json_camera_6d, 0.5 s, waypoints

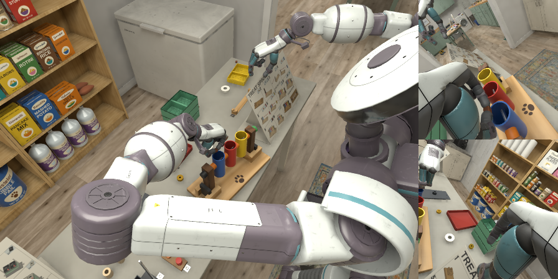R 218 -293 1223, -15 67 73, -98 -2 -18, 26, tips 21 26 153, 22 90 155, 9 54 93. L 25 42 1102, 10 62 78, -69 61 -39, 0, tips 24 -42 133, 28 -70 135, 8 -56 79. Base. Camera 1907, -6 -65 -76
{"right": {"position": [0.218, -0.293, 1.223], "rotation": [0.100, 0.742, -0.663, -0.984, -0.025, -0.176], "gripper": 0.026, "thumb": [0.021, 0.026, 0.153], "index": [0.022, 0.090, 0.155], "middle": [0.009, 0.054, 0.093]}, "left": {"position": [0.025, 0.042, 1.102], "rotation": [0.714, 0.503, -0.488, -0.693, 0.606, -0.391], "gripper": 0.000, "thumb": [0.024, -0.042, 0.133], "index": [0.028, -0.070, 0.135], "middle": [0.008, -0.056, 0.079]}, "base": [0.000, 0.000, 0.000]}

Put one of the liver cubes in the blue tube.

{"right": {"position": [0.217, -0.293, 1.223], "rotation": [0.100, 0.742, -0.663, -0.984, -0.024, -0.176], "gripper": 0.026, "thumb": [0.020, 0.025, 0.153], "index": [0.022, 0.090, 0.155], "middle": [0.009, 0.054, 0.092]}, "left": {"position": [0.025, 0.050, 1.115], "rotation": [0.728, 0.485, -0.485, -0.679, 0.606, -0.413], "gripper": 0.000, "thumb": [0.025, -0.048, 0.131], "index": [0.028, -0.065, 0.132], "middle": [0.008, -0.056, 0.079]}, "base": [0.000, 0.000, 0.000]}
